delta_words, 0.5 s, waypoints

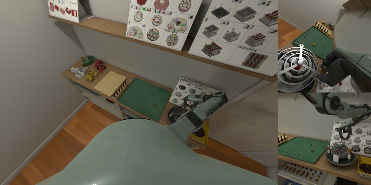R 453 781 391, 0 100 0, -76 0 65, 17, tips 20 37 148, 31 73 150, 8 72 150, -14 52 68. Base. Camera 1807, 0 83 56, 100 0 0

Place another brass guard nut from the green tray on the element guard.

R down 11 tipaway 0 close 14t501513496i499493498m500493497r500500500 B500500500
